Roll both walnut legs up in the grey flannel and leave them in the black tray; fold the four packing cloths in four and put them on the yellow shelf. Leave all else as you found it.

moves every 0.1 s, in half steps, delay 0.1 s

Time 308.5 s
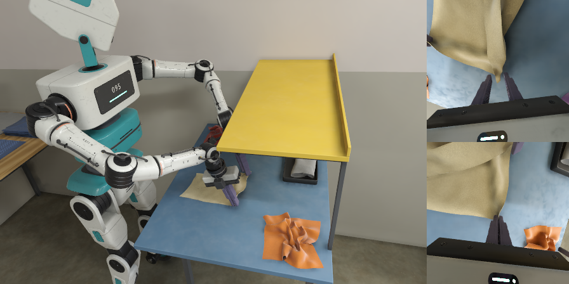C531 R505706472530595506593473475002e424625427 L520705520527596493466516593036e480610590

L499460509498496501500
L496466508495490504500
L496472508493484505500
L496476508493478505500
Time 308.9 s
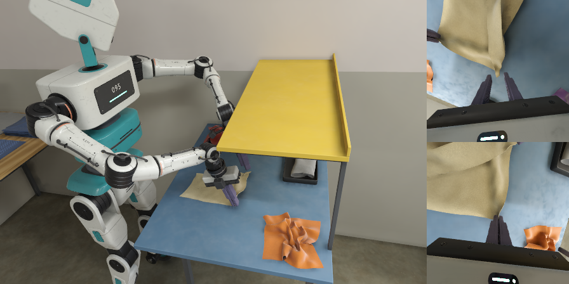C531 R505706472530595506593473475002e424625427 L520698521527596492464517592036e479606593

L494478506492474507500e498486511
L491478505490474508500
L491478505492474507500
L490480508492474507500
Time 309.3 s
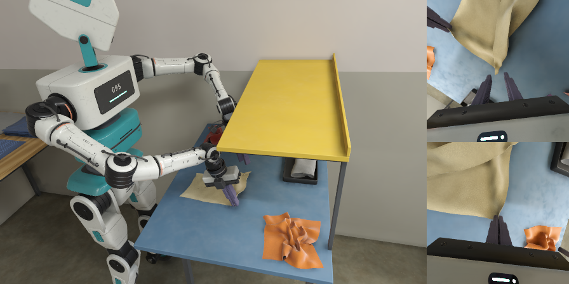C531 R505706472530595506593473475002e424625427 L518693523523597490446521581036e478604597

L489482506492474507500
L487484507490474508500
L486484507489476506500
L484484508491476505500
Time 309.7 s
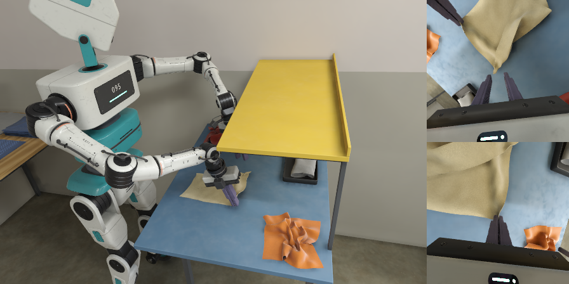C531 R505706472530595506593473475002e424625427 L516689524521597489432523569036e477603600

L484486508492474507500
L483488506492474507500
L481490507492474507500
L480492505490474508500
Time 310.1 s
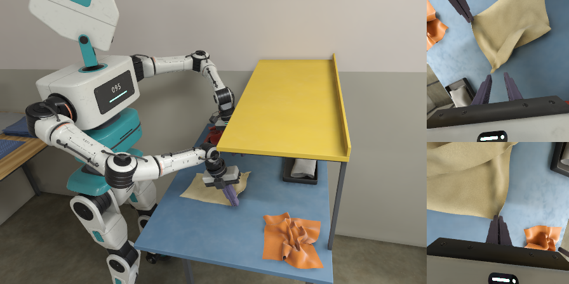C531 R505706472530595506593473475002e424625427 L513685526519597486419524553036e475603605

L480494505490476508500
L480496505491478505500
L484498503495482504500
L488500502497488503500
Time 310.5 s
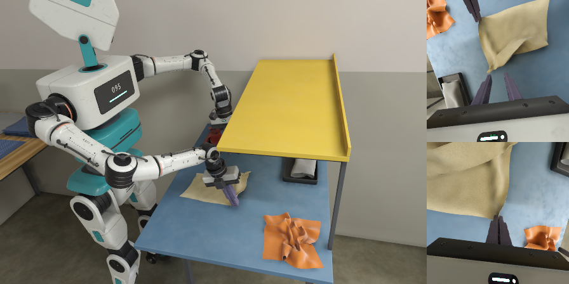C531 R505706472530595506593473475002e424625427 L508684527517597482408522533036e473603609

L492500503497492503500
hold
L500500500
hold
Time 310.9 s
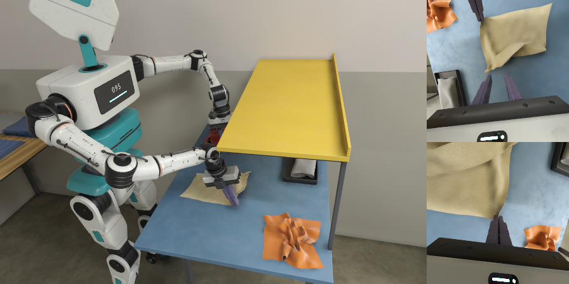C531 R505706472530595506593473475002e424625427 L506684528516597481406521526036e473603611

hold
L496500499500494500504
L490500497501488502500e503494497
L486502496501482504500e505494490
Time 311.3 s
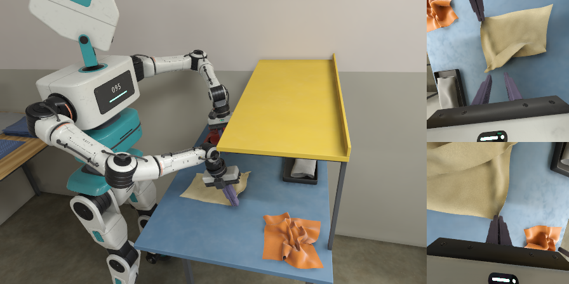C531 R505706472530595506593473475002e424625427 L506684527517597481405521523036e473603611

L482502496502476506500
L478502493502472506500
L477504493502470506500
L477502493500470506500
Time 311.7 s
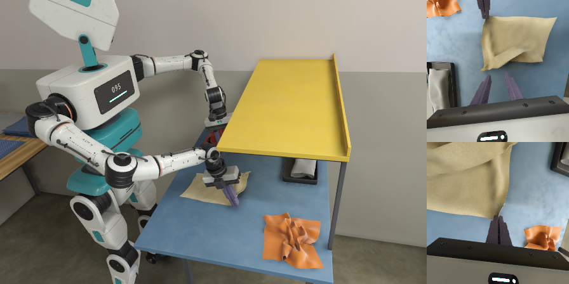C531 R505706472530595506593473475002e424625427 L502684526516598485402517505040e474603608

L477502493500470506500
L477502493502470506500
L477504493503470508500
L477502493501470508500
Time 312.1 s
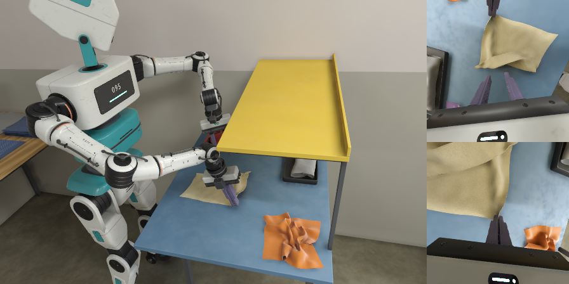C531 R505706472530595506593473475002e424625427 L496685525515598490402513483040e475604605

L477502493500470506500
L477502493502470506500
L476504491502470506500e508500480
L474504492502470506500
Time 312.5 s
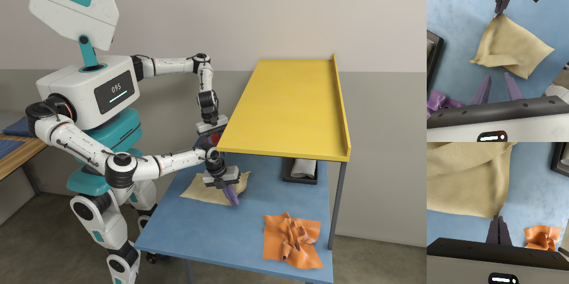C531 R505706472530595506593473475002e424625427 L492685524512599493407509463040e476605602

L475502494500470506500
L477502493501472508500
L477502493503472508500
L476502491502470506500
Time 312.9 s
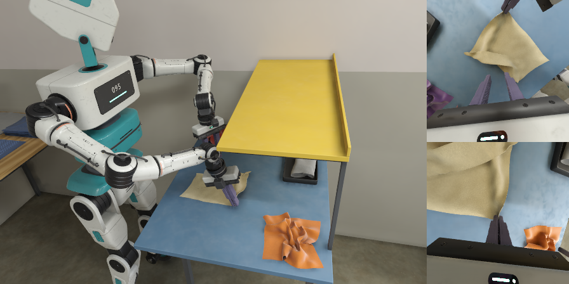C531 R505706472530595506593473475002e424625427 L486686522508600497419504441040e478606599

L474502492500470506500
L476502491500470506500
L476502491502470506500
L477502493502472506500
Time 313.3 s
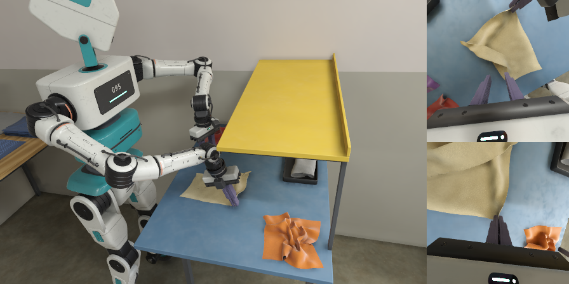C531 R505706472530595506593473475002e424625427 L481686520504600499433502426040e478608595

L479502495500476506500
L485502495499482504500
L490500497501488502500
L496500499501494502500
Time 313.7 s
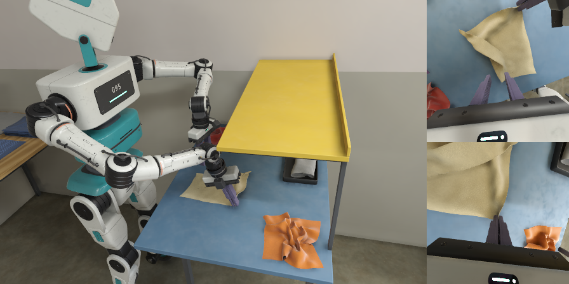C531 R505706472530595506593473475002e424625427 L477687519501600500448500415040e479609593

hold
hold
hold
R502500499500500500534 L500500500500500500496
hold
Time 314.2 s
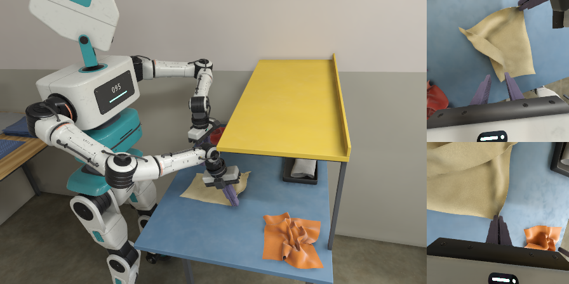C531 R505706472530595506593473475002e424625427 L476687519500600500450500414040e479610593

hold
hold
hold
hold
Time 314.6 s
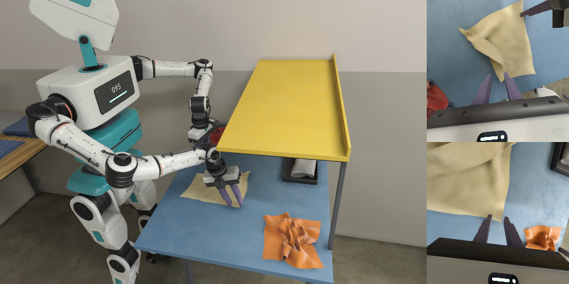C531 R506706472530595506593473475036e425625427 L476687519500600500450500414036e479610593

hold
R498498501 L499500498
R498492501 L497500497500498500500
R499474503 L491504493500496500500e502496493
R498460505 L483506489500494500500
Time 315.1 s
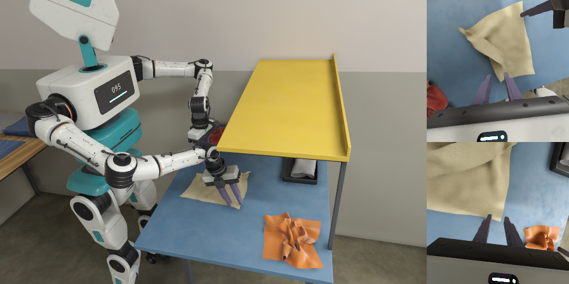C531 R505704472530595506593473475036e424624427 L476687518500600500450500413036e479610593

R496464508500494500500 L482506485500494500500
R498478507498488501500 L481506483500494500500
R499490504496480501500 L484508484500494500500
R499496504494474502500 L487508486500494500500
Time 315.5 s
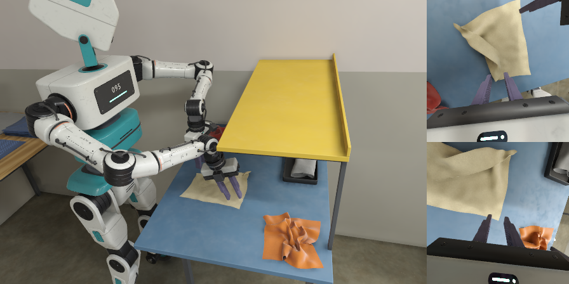C531 R505698473529595507594472481036e425621425 L472688515500600500454500411036e479610589

R500498506492470503500 L487506486500494500500
R498500507492468503500 L487506488500494500500
R498500505492470503500e510488509 L487506488
R499500504492470503500 L487506486498496501500
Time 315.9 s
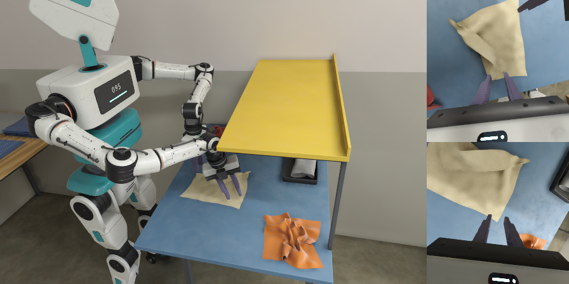C531 R505697474526596508596474501036e426620427 L469689512500600500458500409036e480612586

R501500504492470503500 L487506486498494501500
R499500504493470505500 L487506488500494500500
R499498504493470505500 L489506487500496500500
R499498504494470502500 L489506487500496500500
